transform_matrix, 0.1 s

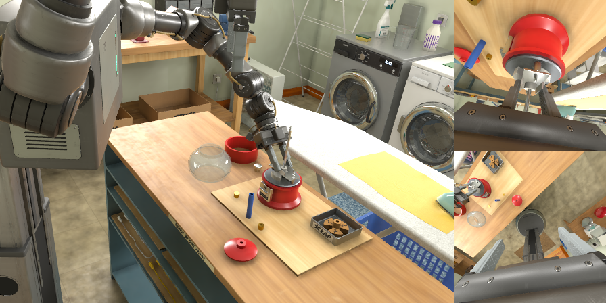R 379 -77 579, 0 0 -100, 0 -100 0, 110. L 605 275 125, 35 -61 -71, 87 50 -1, 37. Base. Camera 283 -896 828, 11 87 -49, 99 -7 8
right matrix: 1.000 -0.001 0.000 0.379 -0.001 -1.000 0.000 -0.077 0.000 0.000 -1.000 0.579; gripper: 0.110
left matrix: -0.357 0.867 0.349 0.605 0.611 0.499 -0.614 0.275 -0.706 -0.006 -0.708 0.125; gripper: 0.037
base: 0.000 0.000 0.000

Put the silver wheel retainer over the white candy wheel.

left matrix: -0.357 0.867 0.348 0.605 0.611 0.499 -0.614 0.275 -0.706 -0.007 -0.708 0.125; gripper: 0.055
